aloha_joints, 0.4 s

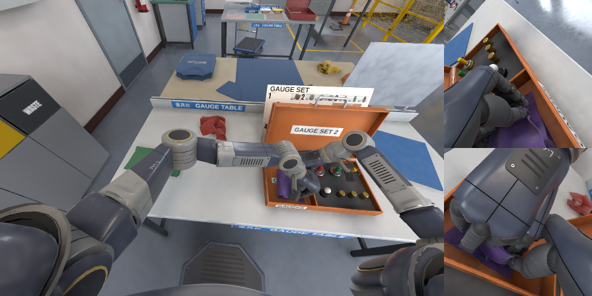R joints 69 62 -86 81 98 -80 -78, 444 -274 29, 0 0 -100, 7 100 0, 0, tips 15 37 125, 25 50 126, 8 53 126, -10 43 56, -22 42 51. L joints -18 70 -88 63 81 -47 -18, 359 -268 31, 0 0 -100, 8 100 0, 0, tips 13 -39 126, 24 -50 126, 5 -51 127, -10 -43 56, -22 -42 51. Torso joints 553. Base. Head 5 52. Camera 108 4 607, 61 6 -79, 9 -100 0
[-0.308, 1.222, -1.532, 1.101, 1.421, -0.821, -0.306, 0.00, 0.013, -0.039, 0.126, 0.024, -0.050, 0.126, 0.005, -0.051, 0.127, -0.010, -0.043, 0.056, -0.022, -0.042, 0.051, 1.201, 1.082, -1.497, 1.414, 1.706, -1.398, -1.362, 0.00, 0.015, 0.037, 0.125, 0.025, 0.050, 0.126, 0.008, 0.053, 0.126, -0.010, 0.043, 0.056, -0.022, 0.042, 0.051, 0.553, 0.000, 0.000, 0.000, 0.088, 0.908]

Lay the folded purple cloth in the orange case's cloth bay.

[-0.281, 1.234, -1.529, 1.141, 1.415, -0.840, -0.289, 0.00, 0.017, -0.062, 0.117, 0.021, -0.041, 0.122, 0.005, -0.039, 0.120, -0.011, -0.042, 0.056, -0.021, -0.041, 0.051, 1.192, 1.094, -1.484, 1.439, 1.710, -1.404, -1.326, 0.00, 0.017, 0.059, 0.118, 0.021, 0.039, 0.122, 0.006, 0.042, 0.121, -0.011, 0.044, 0.055, -0.021, 0.041, 0.051, 0.553, 0.000, 0.000, 0.000, 0.088, 0.908]
